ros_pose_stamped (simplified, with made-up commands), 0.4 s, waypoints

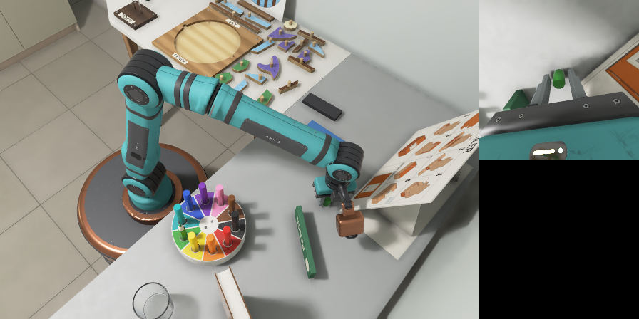R 751 48 23, 0 0 -100, 86 51 0, 34. Base. Camera 704 -513 1027, -22 50 -84, 92 39 -1
pose: {position: {x: 0.7509, y: 0.0476, z: 0.0230}, orientation: {x: -0.497, y: -0.868, z: 0.002, w: 0.001}}
gripper: {position: 0.0338}
base: {forward: 0.0000, left: 0.0000, turn_left: 0.000}

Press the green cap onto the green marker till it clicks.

pose: {position: {x: 0.7508, y: 0.0473, z: 0.0233}, orientation: {x: -0.501, y: -0.866, z: 0.002, w: 0.001}}
gripper: {position: 0.0000}
